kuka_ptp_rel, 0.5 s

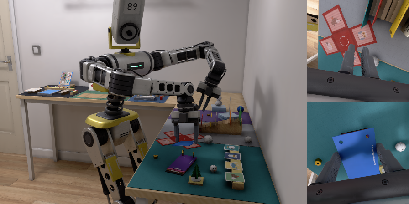R joints 87 21 -100 97 -106 86 -28, 459 -74 79, 18 -16 -97, 95 29 13, 69. L joints 109 50 -116 107 118 -79 -12, 372 191 148, -27 -16 -95, 83 45 -32, 14. Torso joints 399. Base. Camera 1053 -1014 512, -62 75 -24, 77 63 0

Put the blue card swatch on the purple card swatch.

R: PTP_REL {A1 -1.13, A2 -0.93, A3 -1.31, A4 -8.72, A5 3.48, A6 3.00, A7 -5.05}
R: GRIP(59.1)
L: PTP_REL {A1 2.50, A2 14.77, A3 -6.61, A4 20.45, A5 -24.06, A6 3.40, A7 8.35}
